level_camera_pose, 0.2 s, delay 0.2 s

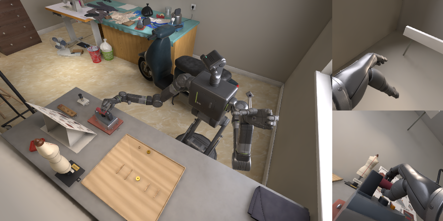R -440 946 835, -47 37 -80, -18 -93 -33, 26, tips 16 25 124, 24 66 125, 7 66 125, -10 43 56, -22 42 51. L 313 424 378, -80 -44 -41, -60 59 54, 96, tips 15 12 123, 21 -106 124, 4 -106 125, -13 -107 122, -28 -104 102. Base. Camera 1088, 2 74 67, 100 -3 0
R390737459453537420482407467026t500500500i500500500m500500500r500500500l500500500 L578606344420456459440559554096t500500500i500500500m500500500r500500500l500500500 B500500500

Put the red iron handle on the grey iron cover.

R390737459453538420482407467033t500496500i500504500m500504500l501499501
